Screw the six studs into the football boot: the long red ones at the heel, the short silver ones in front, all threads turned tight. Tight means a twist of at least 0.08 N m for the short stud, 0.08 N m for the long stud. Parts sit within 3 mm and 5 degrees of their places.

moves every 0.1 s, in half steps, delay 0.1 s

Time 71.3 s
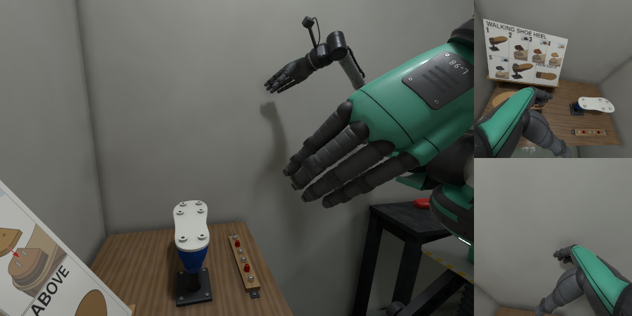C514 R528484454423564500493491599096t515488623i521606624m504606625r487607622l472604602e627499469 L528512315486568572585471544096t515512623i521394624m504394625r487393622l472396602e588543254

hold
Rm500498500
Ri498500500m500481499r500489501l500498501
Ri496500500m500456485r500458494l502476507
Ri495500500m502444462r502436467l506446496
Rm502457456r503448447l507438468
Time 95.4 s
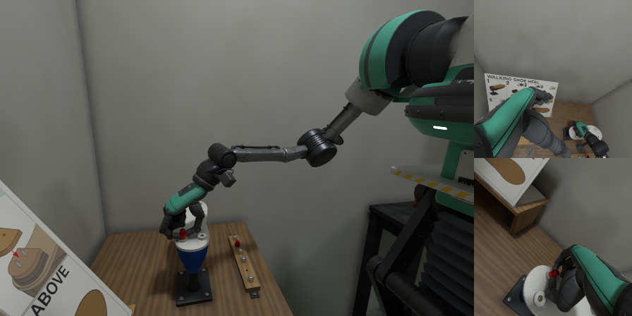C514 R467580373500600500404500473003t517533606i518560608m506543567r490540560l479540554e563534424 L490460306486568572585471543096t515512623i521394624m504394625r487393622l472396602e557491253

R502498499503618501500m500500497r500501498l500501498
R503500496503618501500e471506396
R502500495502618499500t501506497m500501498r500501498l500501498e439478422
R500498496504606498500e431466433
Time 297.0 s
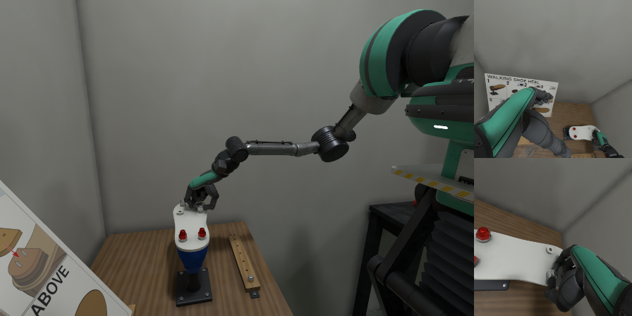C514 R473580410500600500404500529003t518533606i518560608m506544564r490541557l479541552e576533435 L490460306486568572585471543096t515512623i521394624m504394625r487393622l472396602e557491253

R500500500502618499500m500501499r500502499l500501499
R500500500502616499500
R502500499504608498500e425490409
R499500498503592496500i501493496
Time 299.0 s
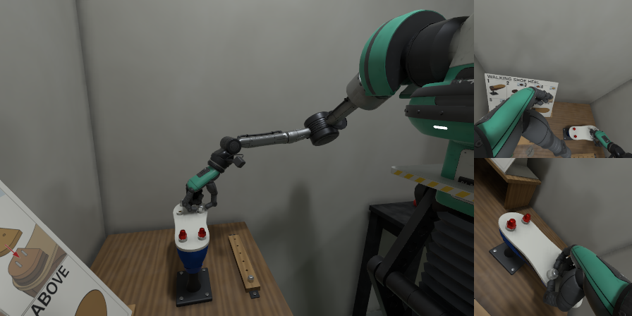C514 R473581410501600503414502448013t517527606i517567607m506544573r490541564l478540557e571519448 L490460306486568572585471543096t515512623i521394624m504394625r487393622l472396602e557491253

R496496497498400501500r500500502
R498496496497402499500t501505500i501495500l501499501
R500496496496410500500
R500496496496434502500
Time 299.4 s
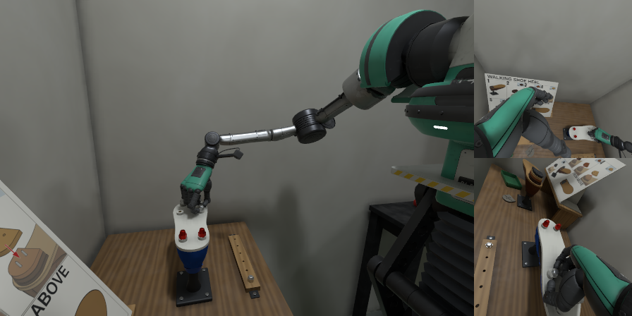C514 R472581410500600503468503405012t517528606i517566608m506543574r490541566l478539559e558518442 L490460306486568572585471544096t515512623i521394624m504394625r487393622l472396602e557491253

R499498498498468501500t500502500i500501500
R500498500
Rt500501500
Rt500502500
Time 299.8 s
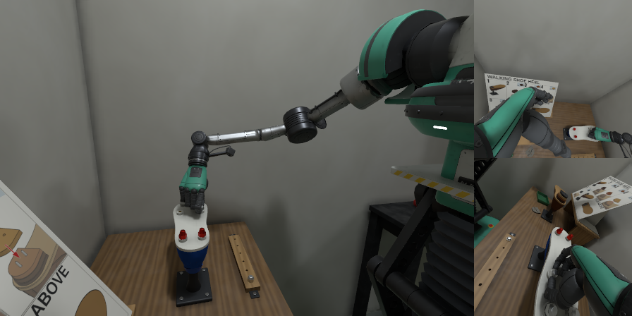C514 R472581410499600501498501400006t518533606i518565608m506544574r490541566l479539559e550516436 L490460306486568572585471543096t515512623i521394624m504394625r487393622l472396602e557491253

Rt500503500
hold
Rt500498499i500499499
Rt500501498i500496498m500500499r500500498l500501499
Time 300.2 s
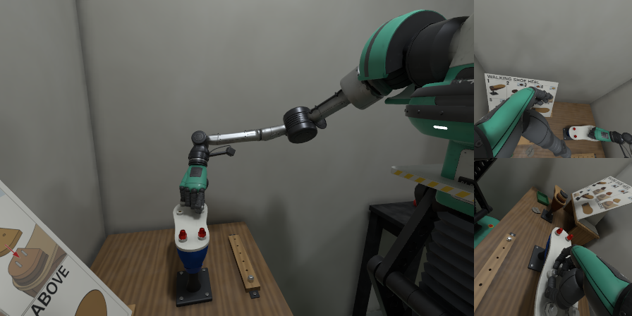C514 R472580410499600501498501400005t518534607i518565608m506544574r490541566l479539559e550516436 L490460306486568572585471543096t515512623i521394624m504394625r487393622l472396602e557491253

Rt501504497i501493497m500500497r500500497l501500497
Rt501506497i501493497
R500500500500510500500t501506498i501494498m500500497r500500497l501500497
R501500502502538499500m500500497r500500497l500500497
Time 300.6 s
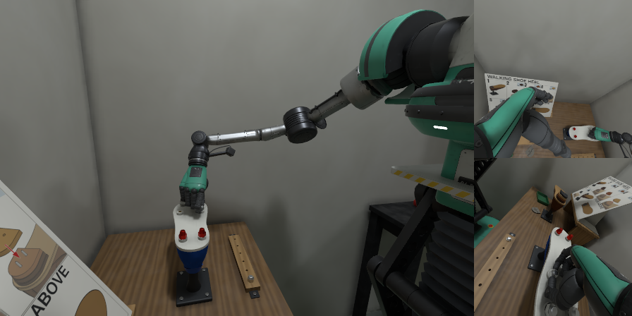C514 R472581410499600501497501400004t518534605i518562607m507544571r490540564l479539557e550516436 L490460306486568572585471543096t515512623i521394624m504394625r487393622l472396602e557491253

R502500504502570499500m500500497
R504500505500592500500t500507497i501494498m500500497r500500497l500500498
R504500503500600500500m500500497r500500497l500501498
R504500503500596500500e563496539
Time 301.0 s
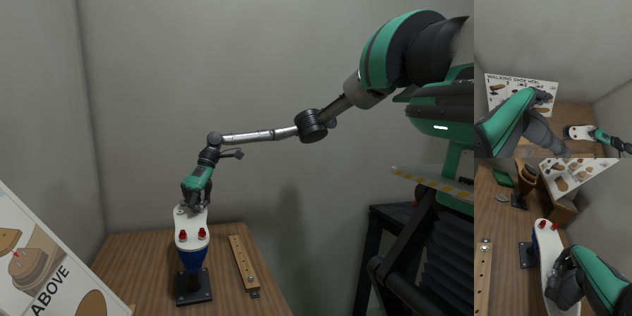C514 R472580410500600502446502416003t518535606i518563607m507544568r490540560l479539554e561518444 L490460306486568572585471543096t515512623i521394624m504394625r487393622l472396602e557491253

R503500501501590502500i501493497m500500497r500501497l500501498
R504500500501590502500e540520501
R504500498500594500500
R504500498500598500500m500501498r499501499l500501499
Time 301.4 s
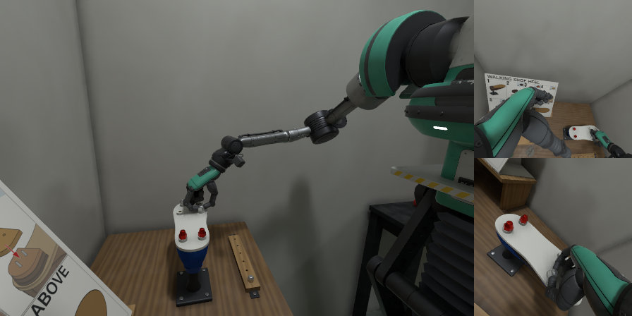C514 R473580410500600501405501468003t518535606i518563607m507544565r491541557l479540552e572519449 L490460306486568572585471543096t515512623i521394624m504394625r487393622l472396602e557491253

R504500498501604502500
R502500499503612501500
R502500499502618499500r500501499l500501500
R501500497502618499500
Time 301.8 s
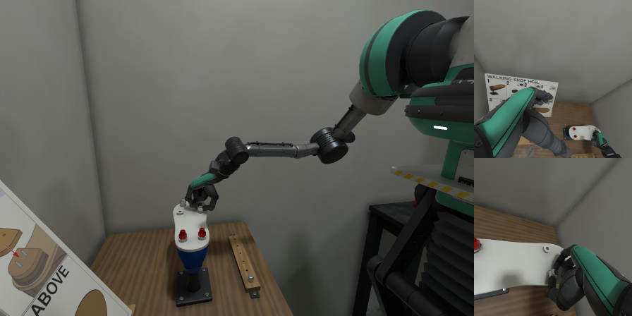C514 R473580409500600500411500545004t518535606i518563607m507545563r490542556l478541551e575532436 L490460306486568572585471543096t515512623i521394624m504394625r487393622l472396602e557491253

R499500498504618498500
R499500498504616498500
R501500497502604499500
R501500497502586499500t501506497i501495498
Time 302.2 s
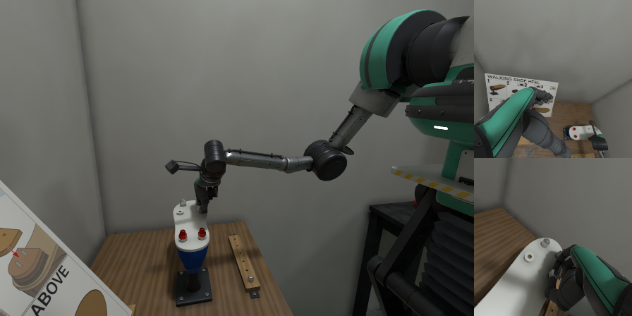C514 R473580409499600501476499597004t518534606i518562607m507545563r490543556l478542551e564539412 L490460306486568572585471543096t515512623i521394624m504394625r487393622l472396602e557491253

R501498497502550499500t500502499i500498499
R499498498501514497500t500499500i500501500
R500500500499474498500t500498500i500501500
R501500502500438500500t500498500i500502500e542516553
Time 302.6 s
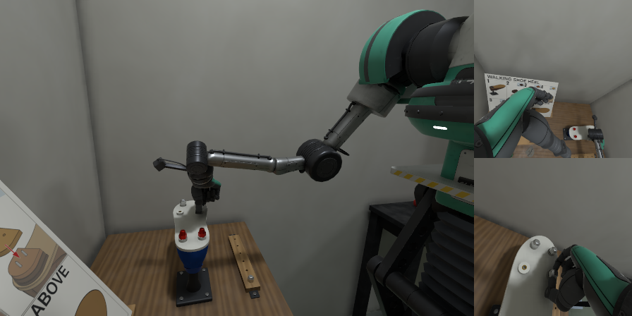C514 R473580409500600501504499600005t517533606i518563607m507545563r490543556l478542551e556536402 L490460306486568572585471543096t515512623i521394624m504394625r487393622l472396602e557491253

R502500504500410500500t500497501i500502500
R502500504498392501500t500497501i500503500
R502498504497384499500t500497501e567488610
R500498504498384501500t500498500i500501500
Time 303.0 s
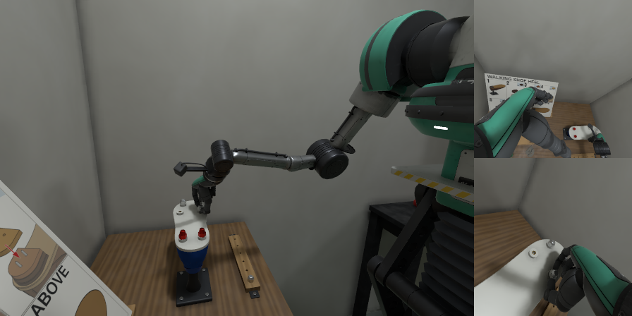C514 R473580409500600501439499579010t518530607i518566607m507545563r490543556l478542551e567539416 L490460306486568572585471543096t515512623i521394624m504394625r487393622l472396602e557491253

R499500503498382501500m500499505r500500503l501498502
R498498501498382501500t500499499m500498507r500499504l501497504
R497496499498388501500m500499509r500498507l500499504
R498498501496396500500r500499504l500499503
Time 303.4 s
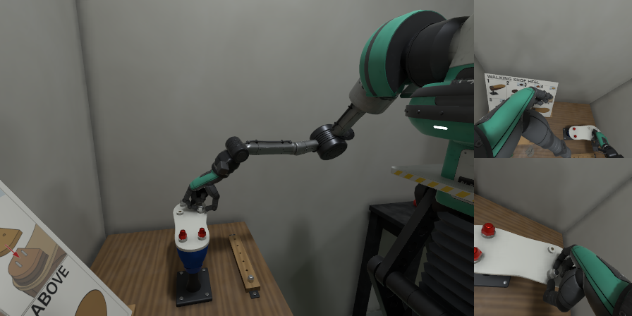C514 R473580409501600502400501504011t518528606i518566607m507543568r490542559l479540554e576530439 L490460306486568572585471543096t515512623i521394624m504394625r487393622l472396602e557491253

R496498502496402500500m500501504r500500504
R495496503496408502500r500500502l500500502e461446529
R495496503498412501500r500500502l500500502
R496496502497410499500m500500501r500500502
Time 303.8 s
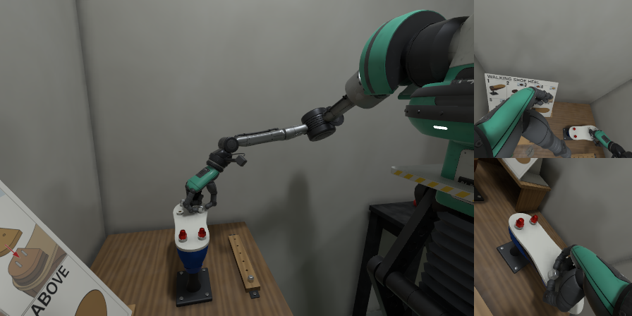C514 R473581410500600503421502438012t518528606i518566607m507544573r490541564l478539556e570517450 L490460306486568572585471543096t515512623i521394624m504394625r487393622l472396602e557491253

R497498499496402500500r500499502l501499503
R496498497496404500500t500505500i500495500
R497498495497414499500
R498496496500440500500
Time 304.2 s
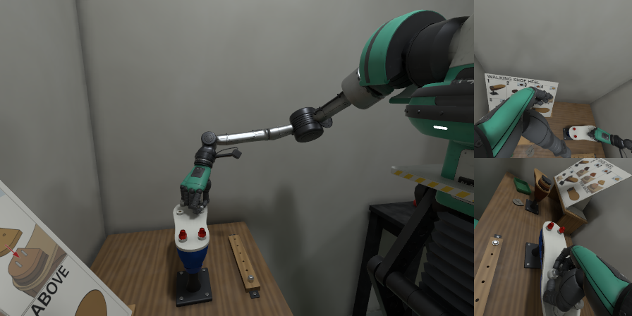C514 R472581410500600502479502402009t518530606i518564608m507544574r490540566l479539559e557517442 L490460306486568572585471544096t515512623i521394624m504394625r487393622l472396602e557491253

R499496498500472500500i500501500
Rt500498499i500499499
Rt500501498i501495498m500500498r500500498l500501498
Rt500505497i501492497m500500497r500500497l501500497
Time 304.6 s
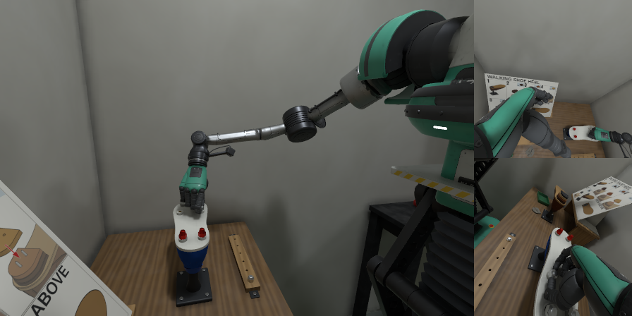C514 R472581410499600501499501400007t518531606i518563607m507544574r490540566l479539560e550516437 L490460306486568572585471543096t515512623i521394624m504394625r487393622l472396602e557491253

R501500502500522500500m500500497
R499500503502554499500t500506498i501492497m500500497r500500497l501501497
R500500504502580499500m500500497r500500497l501500497
R501500506501594502500m500500497
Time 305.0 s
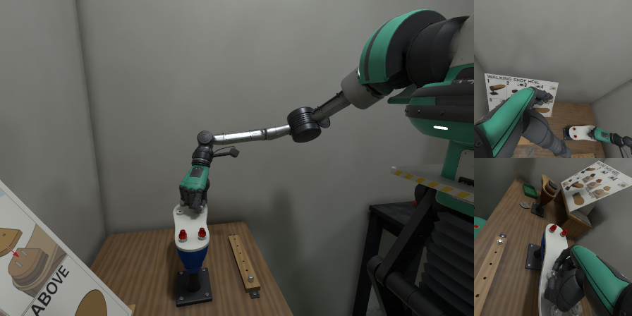C514 R472580410500600502473502404005t518532605i518561607m507544570r490540562l479539556e555516440 L490460305486568572585471543096t515512623i521394624m504394625r487393622l472396602e557491253

R502500504499598503500m500500497r500500497l500500498
R504500503498594501500m500500497l500500498e563514521
R504500503500592500500
R504502503500594500500m500500497r500501498l500501498e541540483
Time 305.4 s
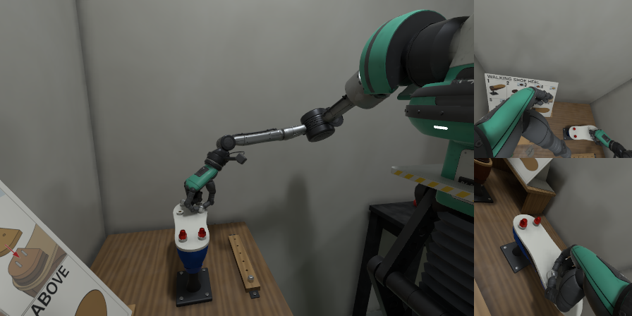C514 R473580410500600501417501444004t518533606i518561608m507544566r490540559l479539553e569517449 L490460306486568572585471543096t515512623i521394624m504394625r487393622l472396602e557491253

R504502503501596502500
R504500503500600500500
R503502501502608499500m500501498r499501499l500501499
R503502501502616499500
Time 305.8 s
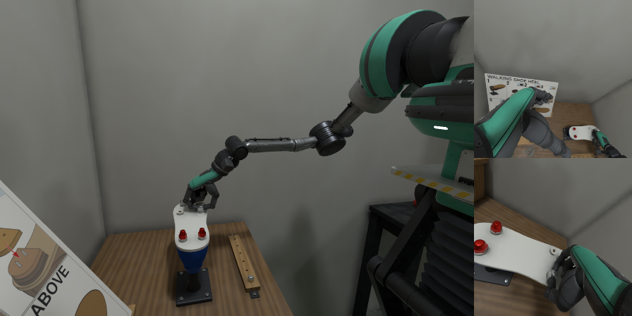C514 R473580409500600500401500512004t518533606i518561608m507544564r491541558l479540552e576527442 L490460306486568572585471543096t515512623i521394624m504394625r487393622l472396602e557491253

R503500501503618501500
R503500501502618499500r500501499l500501500
R502500499502618499500
R502500499502612499500
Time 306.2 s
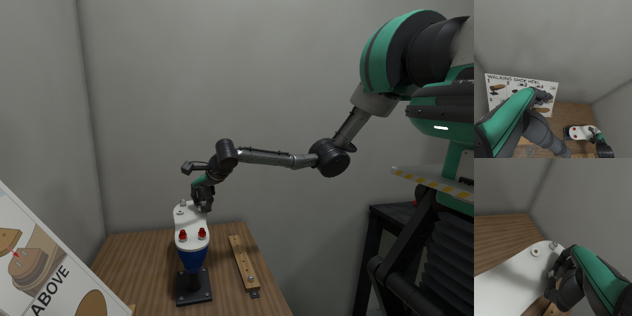C514 R473580409499600500446500584005t518533606i518560608m507545563r490542557l478541551e570539420 L490460305486568572585471543096t515512623i521394624m504394625r487393622l472396602e557491253

R502500499502596499500
R502500499502572499500t500504498i501495497
R502500499501536497500t500501500i500499500
R502500499499498498500t500499500i500501500
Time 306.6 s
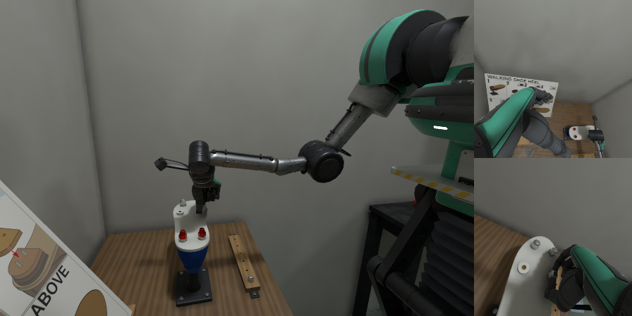C514 R473580409499600501506499600005t518533606i518561608m507545563r490542556l478542551e557537402 L490460306486568572585471543096t515512623i521394624m504394625r487393622l472396602e557491253

R501500502500458500500t500498500i500502500e529512537
R502500504500426500500t501497501i500502500
R502500504499402498500t500497501i500503500
R499500503497388499500t499496500i499504500
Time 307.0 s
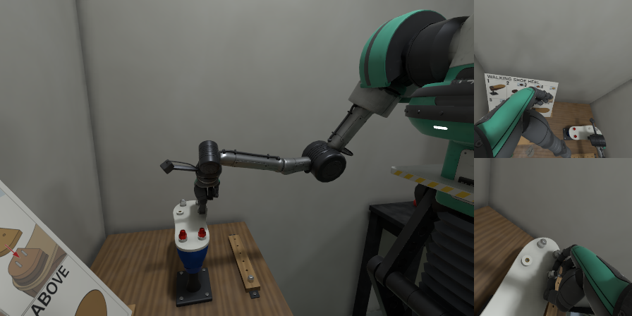C514 R473580409500600501470499595009t518530607i518563608m507545563r490542556l478542551e561538408 L490460306486568572585471543096t515512623i521394624m504394625r487393622l472396602e557491253

R499500503498382501500t499496499e565484611
R500498500498380501500t500498499m500499502r500499502l500499501
R499498498498380501500m500499506r500500504l501498503
R497498499496384502500t500501500r500499503l501497504e516434601
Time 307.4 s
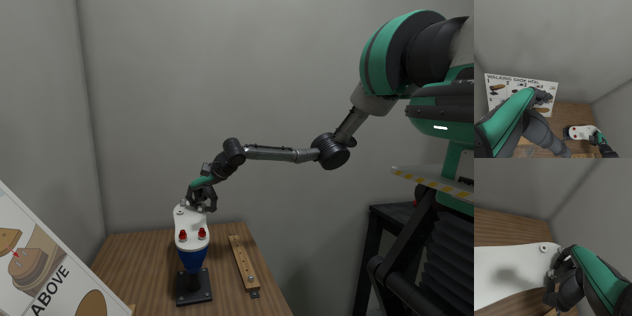C514 R473580410501600502408500538014t518526606i517566608m507544564r490541557l478541551e574536429 L490460306486568572585471543096t515512623i521394624m504394625r487393622l472396602e557491253

R497496499496390502500m500500506r500499506l501499505
R497496499496396500500m500500506
R497496499496402500500r500499504l500499503
R496496502496408502500m499500503r500500502l500500502
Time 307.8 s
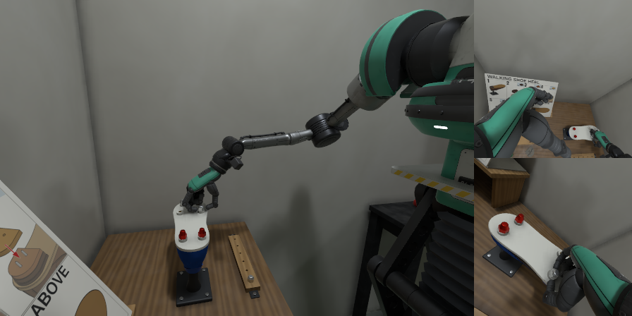C514 R473581410501600503408502461013t518527606i517566608m507543572r490540564l479540557e573521447 L490460306486568572585471543096t515512623i521394624m504394625r487393622l472396602e557491253

R496496500496408502500r500500502l500500502
R496496497496404502500m500500501
R498496496497402499500t500501500i500499499m500500501l500500501
R498498496497408499500t500503500i501497499m501500500
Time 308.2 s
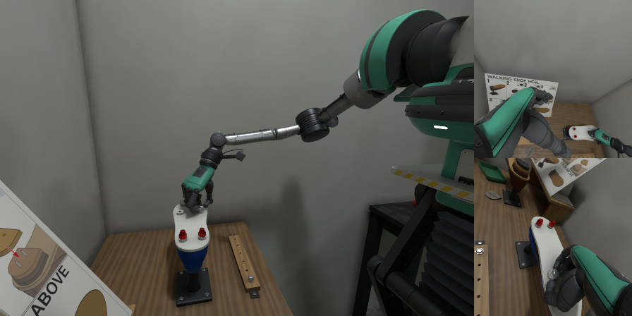C514 R473581410500600503454502411013t518527606i517567608m506543574r490540566l479539559e563517446 L490460306486568572585471543096t515512623i521394624m504394625r487393622l472396602e557491253

R498498496497424499500m500500501
R498498496498456501500t500504500i501495500
R499496498500486500500t500503500i500496500
Rt500503500i500496500
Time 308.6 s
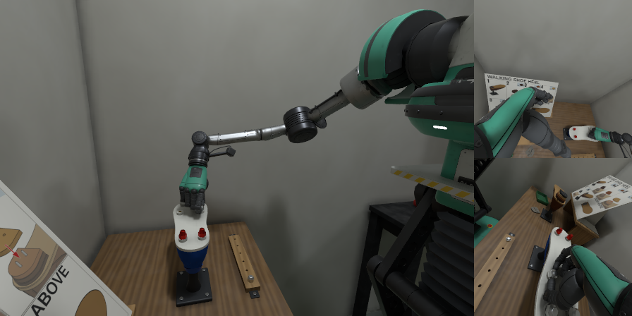C514 R472581410499600501498501400007t518530606i518563607m506543575r490540566l478539559e551516437 L490460306486568572585471543096t515512623i521394624m504394625r487393622l472396602e557491253

R501498502500508500500i499500500
R501500502500528500500t500498500i500499500
R501500502500552500500t500501498i501496498m500500498r500500499l500500499
R502500504502578499500t500504498i501493497m500500497r500500497l501500497
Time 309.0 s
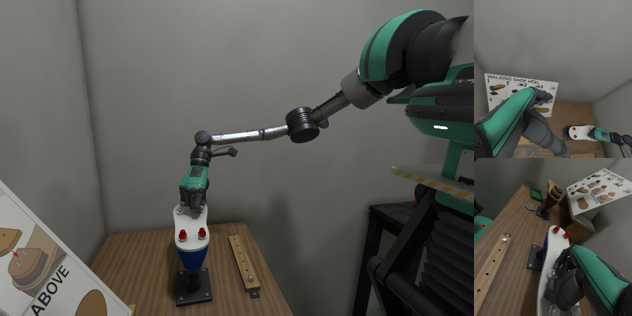C514 R472580410500600502483502401006t518531606i518562608m506543575r490540566l478539559e553516438 L490460306486568572585471543096t515512623i521394624m504394625r487393622l472396602e557491253

R503500505502598499500t501507497i502492496m500500497
R504500503501604502500i502491496m500500497r500500497e575510538
R504500500499604503500m500500497r500500497l501501498e574546498
R504500500499602503500i501491496m500500497l501501498e566566467
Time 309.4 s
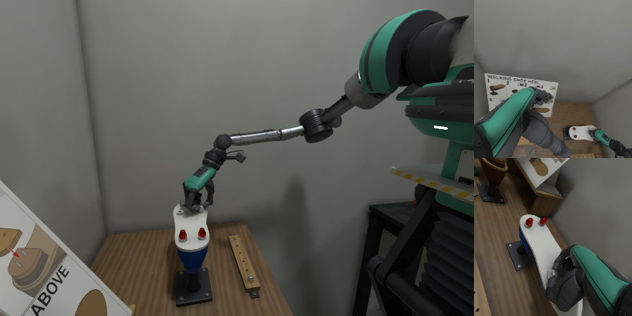C514 R472580410501600502424502435004t518533605i519561608m506543571r490540563l479539556e567518448 L490460306486568572585471543096t515512623i521394624m504394625r487393622l472396602e557491253

R505500502501602502500m500500497r500500497l500500498
R504500500503604501500m500500497r500500497l500500498e530564433
R504500500502606499500m500500497l500500498
R504500500502610499500
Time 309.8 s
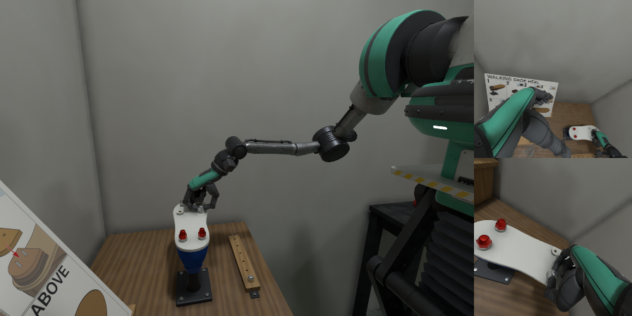C514 R473580409500600501400500506004t518533605i518561608m506543567r490540559l479540554e578531438 L490460306486568572585471543096t515512623i521394624m504394625r487393622l472396602e557491253

R504500500502610499500m500500497r500501498l500501498
R504500498503594501500
R502500499502572499500t499505498i501493497m500501498
R502498499502542499500t499502499i500497499m500500501r500500501l500500501
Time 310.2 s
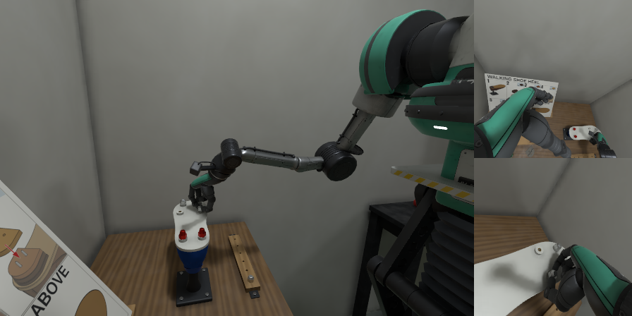C514 R473580409499600500429499571004t519533606i518561608m506544564r491541557l479541551e574541418 L490460306486568572585471543096t515512623i521394624m504394625r487393622l472396602e557491253

R502500499502514499500t500499500i500501500r500499501
R503500501502484499500i500501500l500499501
R501500502501458497500t501498501i500502500m500500501
R499500503499432498500t500497501i500503500
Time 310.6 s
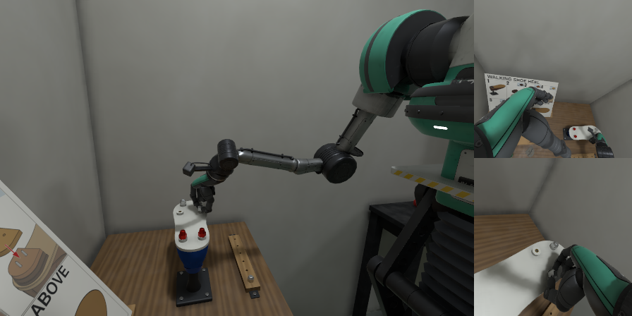C514 R473580409500600501431499573006t519532606i518562608m506544565r491540558l478540553e572541414 L490460306486568572585471543096t515512623i521394624m504394625r487393622l472396602e557491253

R499500503498412501500t500495500i500504500e532474587
R500498500498402501500
R500498500498400501500t499502500i500498500m500500509r499500508l501499507
R498496501498414501500t499505500i500495500
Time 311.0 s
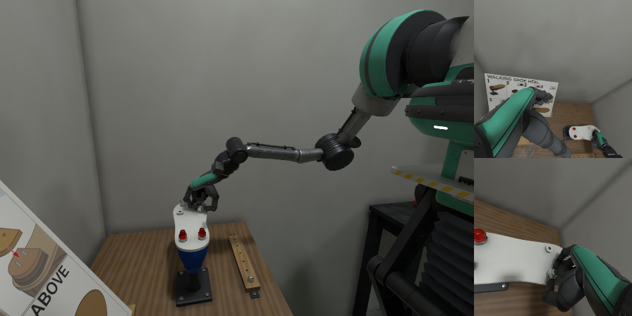C514 R473580409501600502401500516012t519527606i518566608m506544566r491540558l478540553e578536430 L490460306486568572585471543096t515512623i521394624m504394625r487393622l472396602e557491253

R498496501498434501500i500495500
R497498499498460501500t499504500i499500500r500501502
Ri500500499
R502498499498496501500t500499500i500498499
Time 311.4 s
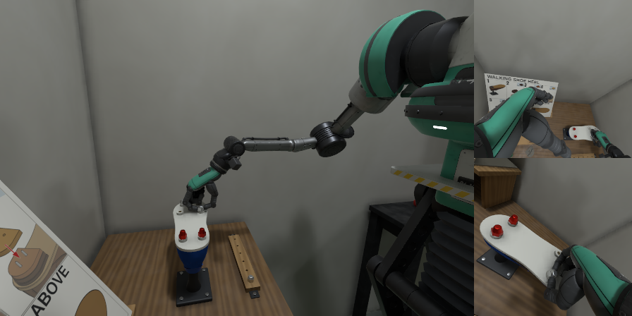C514 R473580410500600502403500476006t518532607i518563609m506543574r490540566l479539559e576528442 L490460306486568572585471543096t515512623i521394624m504394625r487393622l472396602e557491253

Rt500499499i501495498m500500499r500500499
R500500500t500502498i501492497m500500497r500500497l500500498
Rt501505497i502491496l501500497
R502500499499502498500t501506497i502491496m500500497r500500497
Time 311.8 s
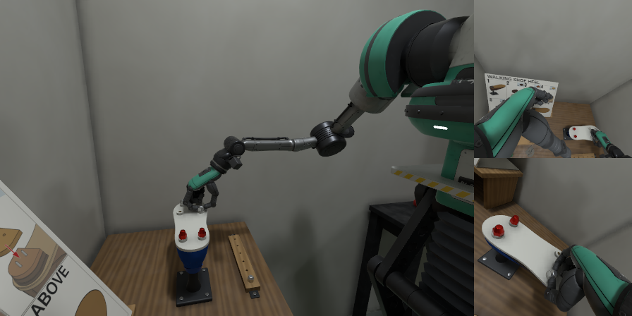C514 R473580410500600502403500475005t517532606i518561608m506544572r490540564l479539558e576528442 L490460306486568572585471543096t515512623i521394624m504394625r487393622l472396602e557491253

R504500500499526498500t501511495i502488493m500500497r500500497l501500497
R504500500500558500500t501512494i502486492m500500497
R504500498500586500500t501514493i503484491m500500497r500500497l500500498
R504500498500606500500m500500497r500500497l500500498
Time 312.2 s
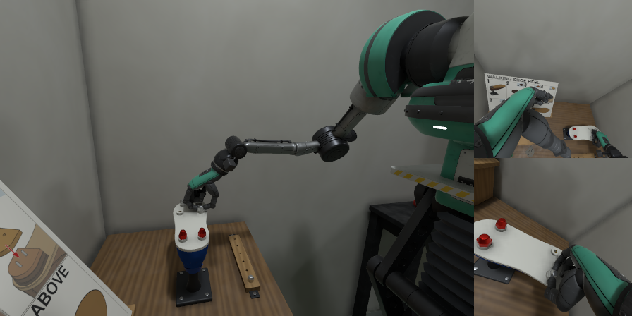C514 R473580410500600501400500503004t518533606i518561608m507544569r490540561l479539555e578531438 L490460306486568572585471543096t515512623i521394624m504394625r487393622l472396602e557491253

R504500498500616500500m500500497l500500498
R504500498502618499500t503514493m500500497r500501497l500501498
R503500496504606498500
R503502496504588498500m500501498l500501499
